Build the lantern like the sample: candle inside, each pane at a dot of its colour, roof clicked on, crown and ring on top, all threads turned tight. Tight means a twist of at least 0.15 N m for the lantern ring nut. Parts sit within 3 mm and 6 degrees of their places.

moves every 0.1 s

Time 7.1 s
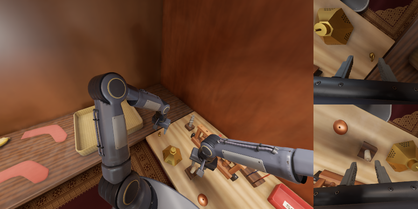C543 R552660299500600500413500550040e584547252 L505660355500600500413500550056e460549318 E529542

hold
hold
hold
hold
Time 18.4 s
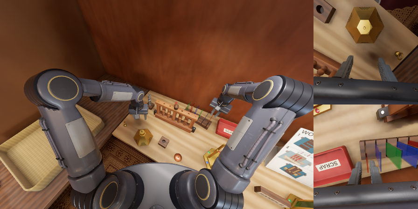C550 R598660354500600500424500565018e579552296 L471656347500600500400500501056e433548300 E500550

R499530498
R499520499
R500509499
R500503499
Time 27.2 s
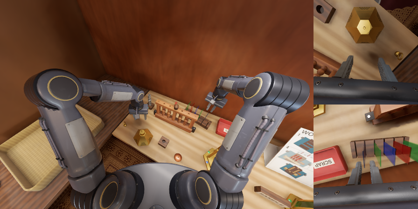C550 R590651360500600500424500565018e571549297 L471656347500600500400500501056e433548299 E500550

R503528500
R502537500
R500537499
R499529498
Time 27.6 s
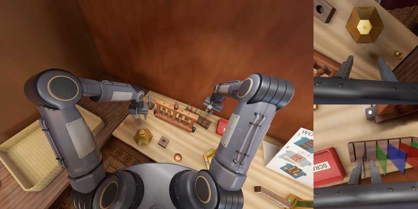C550 R591664360500600500424500565018e573555303 L471656347500600500400500501056e433548299 E500550

R499518499
R500509499
hold
hold
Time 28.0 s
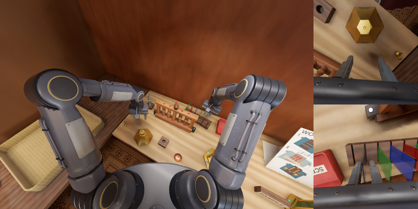C550 R591669360500600500424500565018e573557306 L471656347500600500400500501056e433548299 E500550

R500500499500500500482
hold
hold
hold
hold
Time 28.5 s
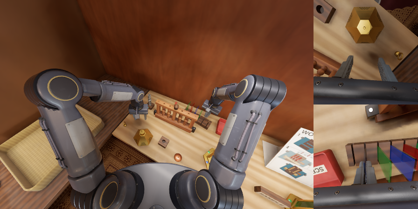C550 R591669360500600500424500565002e573557306 L471656347500600500400500501056e433548299 E500550

hold
hold
hold
R499484499
R500466499
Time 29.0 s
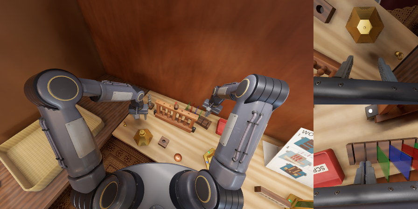C550 R591667360500600500424500565002e573556304 L471656347500600500400500501056e433548299 E500550

R500448499
R500440497
R499437489500497500500
R498441478500494500500
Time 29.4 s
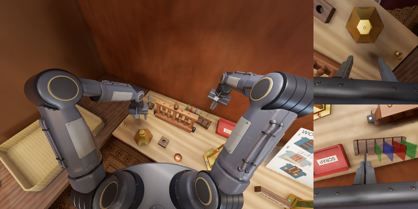C550 R591640357500600500422500563002e571546292 L471656347500600500400500501056e433548299 E500550

R496454460500490500500
R494469444499486500500
R494484436499484500500
R493491432500483501500
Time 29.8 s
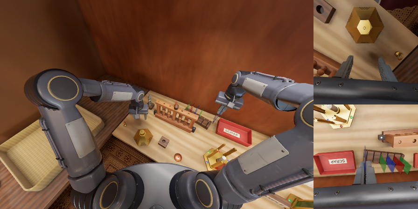C550 R588628334500600500411500546002e574537268 L471656347500600500400500501056e433548300 E500550

R493494430500482501500
R493495431499482500500
R493496433499483500500
R493497431499483500500
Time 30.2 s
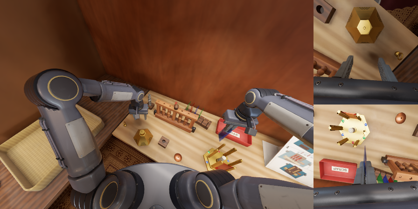C550 R585625305500600501402500522002e578538236 L471656347500600500400500501056e433548300 E500550

R494497432499483500500
R494498434499483500500
R494498441500485500500
R495499453499488500500
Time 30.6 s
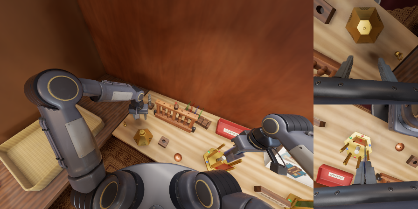C550 R583624280500600501400500499002e577551205 L471656347500600500400500501056e433548300 E500550

R497500472499493500500e498521471
R499500490499497500500
hold
hold
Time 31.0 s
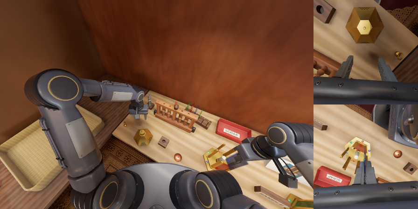C550 R582624275500600500400500495002e577557198 L471656347500600500400500501056e433548300 E500550

R499501500
hold
R499502505
R499505515
R498508524500501500500
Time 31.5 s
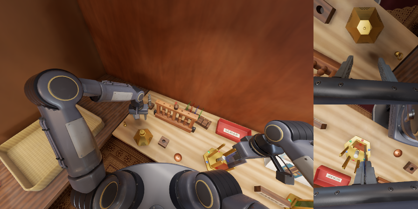C550 R582624277500600500400500495002e578554201 L471656347500600500400500501056e433548300 E500550

R497511527
R498513522
R499515513
R499515505
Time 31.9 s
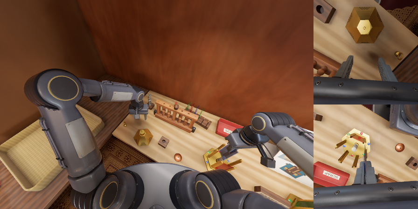C550 R581630287500600499400500496002e579547213 L471656347500600500400500501056e433548300 E500550

R499514501
R500510499
R500505499
hold
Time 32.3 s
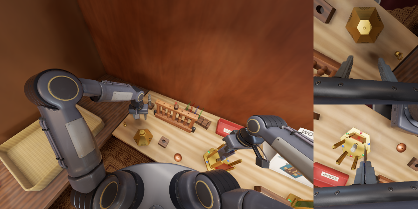C550 R581634288500600500400500496002e579546215 L471656347500600500400500501056e433548300 E500550

hold
hold
R500512500
R500524500
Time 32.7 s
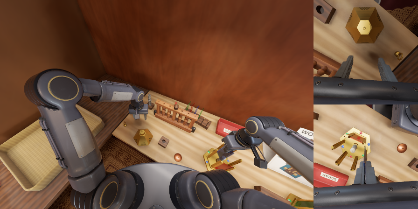C550 R581637288500600500400500496002e579545216 L471656347500600500400500501056e433548300 E500550

R500535500
R500541500
R500545499
R500544499
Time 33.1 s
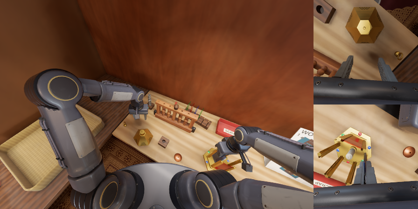C550 R581654287500600499400500496002e578539232 L471656347500600500400500501056e433548300 E500550

R499537500
R500531500
R500519500
R500511499501500500516
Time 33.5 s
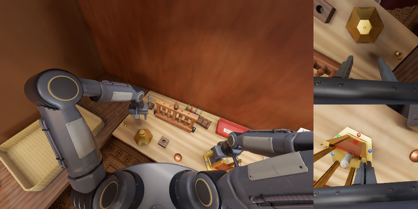C550 R581665287500600500400500496002e576536254 L471656347500600500400500501056e433548300 E500550

R500505499
hold
hold
R500501500
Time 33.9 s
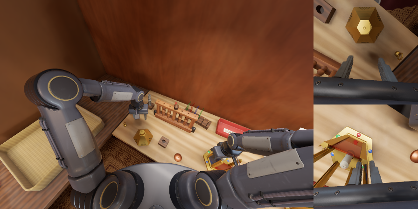C550 R581666287500600500400500496018e576536256 L471656347500600500400500501056e433548300 E500550

hold
hold
hold
R499486500
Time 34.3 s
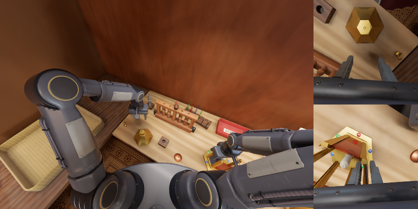C550 R581666287500600500400500496018e576536256 L471656347500600500400500501056e433548300 E500550

R499470501
R500456504500502500500
R501451512500504500500
R501465532500509500500
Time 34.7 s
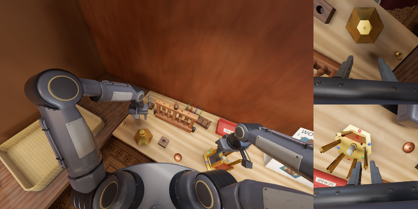C550 R581647292500600501400500500018e579540231 L471656347500600500400500501056e433548300 E500550

R501485552499515500500
R501500564499517500500
R501505565500518500500
R501507563501518500500
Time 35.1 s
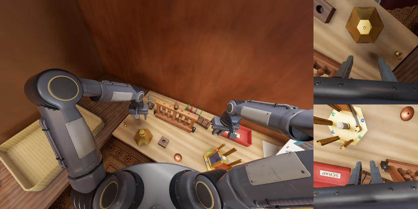C550 R582646318500600499403500525018e575536256 L471656347500600500400500501056e433548300 E500550

R502507564501518500500
R502507563501517500500e482512562
R501506565501518500500
R501506563501517500500
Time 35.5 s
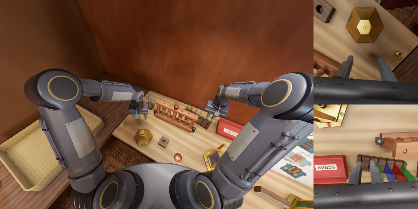C550 R583649345500600500413500549018e568540283 L471656347500600500400500501056e433548300 E500550

R502506562501517500500
R502506553500515500500
R501505542501512500500
R500503525501507500500
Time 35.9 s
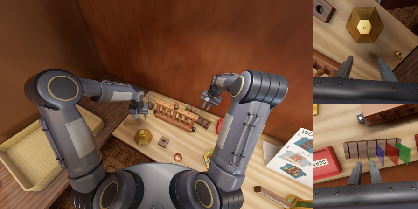C550 R584651366500600500424500565018e564550301 L471656347500600500400500501056e433548299 E500550

hold
hold
hold
hold
hold
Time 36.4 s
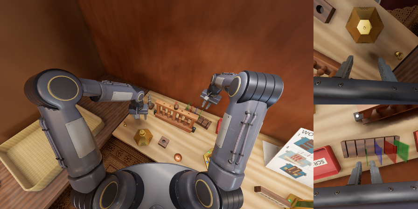C550 R584651367500600500424500565018e564552303 L471656347500600500400500501056e433548300 E500550

R499514498
R498528497500499500500
R498537497
R499536499
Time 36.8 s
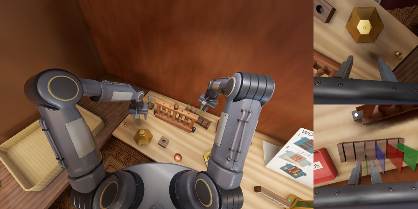C550 R584662366500600500424500565018e564555306 L471656347500600500400500501056e433548300 E500550

R500530499
R500519499
R500509498
hold
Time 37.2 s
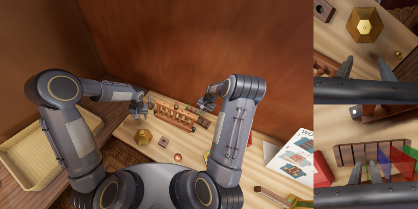C550 R584669366500600500424500565018e565559310 L471656347500600500400500501056e433548299 E500550

hold
R500500499500500500482
hold
hold
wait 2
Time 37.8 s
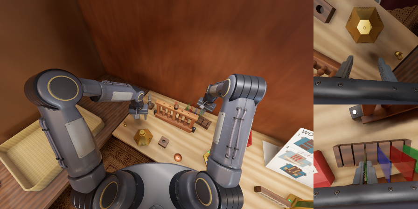C550 R584669366500600500424500565003e565559310 L471656347500600500400500501056e433548300 E500550

hold
hold
hold
R500483499
R500465499
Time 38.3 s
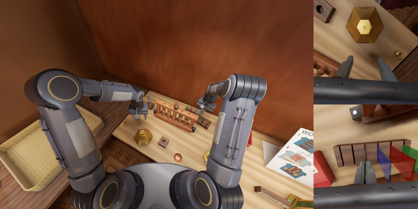C550 R584667366500600500424500565002e565558309 L471656347500600500400500501056e433548299 E500550

R499447500
R499438497
R499435488500501500500
R499439474500503500500
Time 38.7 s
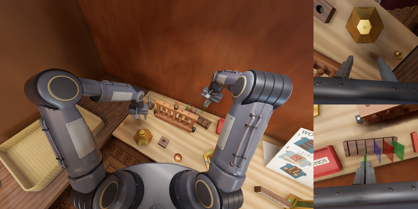C550 R583642364500600500424500565002e564548297 L471656347500600500400500501056e433548299 E500550

R497456456500505500500
R496471441500507500500
R496485433499508500500
R495491429499508500500
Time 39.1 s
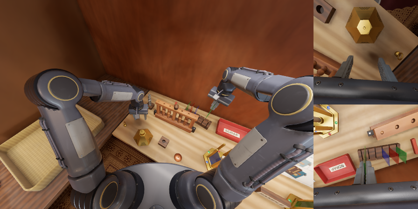C550 R582628343500600501430499572002e568537272 L471656347500600500400500501056e433548300 E500550

R495495428499508500500
R495496429499508500500
R495496429499508500500
R495495430500508500500
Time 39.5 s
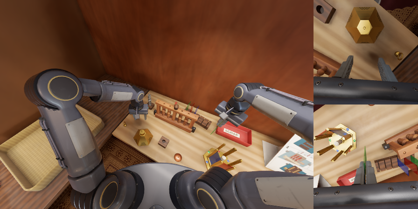C550 R579625313500600500439500579002e581539240 L471656347500600500400500501056e433548300 E500550

R496496438500508500500e528532431
R497497449499507500500e518530445
R498499472
hold
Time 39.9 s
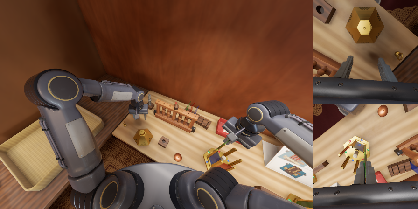C550 R578624293500600501446499584002e589551217 L471656347500600500400500501056e433548300 E500550

hold
hold
R508503504
R516506510
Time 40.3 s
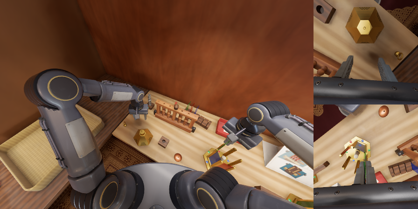C550 R579624293500600500446500584002e589550218 L471656347500600500400500501056e433548300 E500550

R520510513
R519512513
R513514509
R507515505
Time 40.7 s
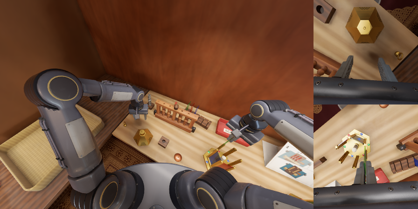C550 R586628298500600500446500584002e586546224 L471656347500600500400500501056e433548300 E500550

R502515501
R500513499
R499508499
hold
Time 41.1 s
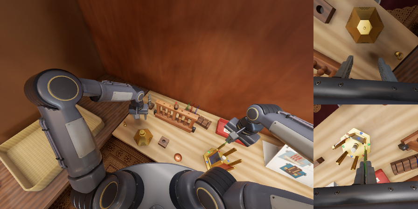C550 R587634299500600500446500584002e585544227 L471656347500600500400500501056e433548300 E500550

hold
R500512499
R500524499
R500535500
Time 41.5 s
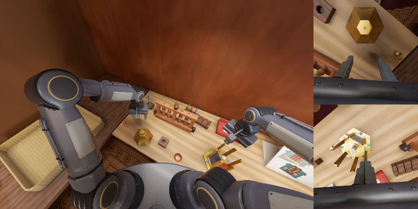C550 R587639299500600500446500584002e584542231 L471656347500600500400500501056e433548300 E500550

R499541500
R499544500
R499543500
R499538500
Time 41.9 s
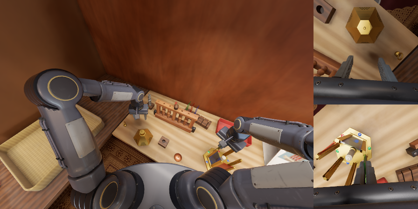C550 R587654299500600500446500584002e575536253 L471656347500600500400500501056e433548300 E500550

R500530500501501500500
R500520499e491503535
R500512499500500500516e496503520
Re499502508
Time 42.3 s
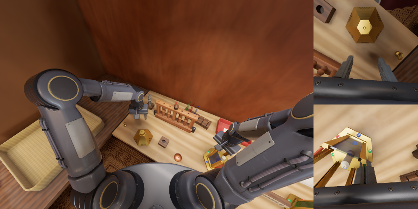C550 R587665299500600500447500585002e571537269 L471656347500600500400500501056e433548300 E500550

hold
R500501500
hold
hold
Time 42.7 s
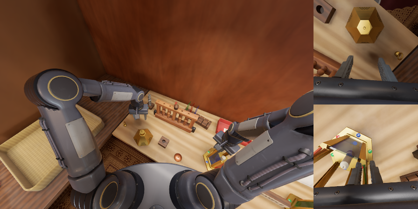C550 R587666299500600500447500585018e571537270 L471656347500600500400500501056e433548300 E500550

hold
hold
R500484499
R499466501
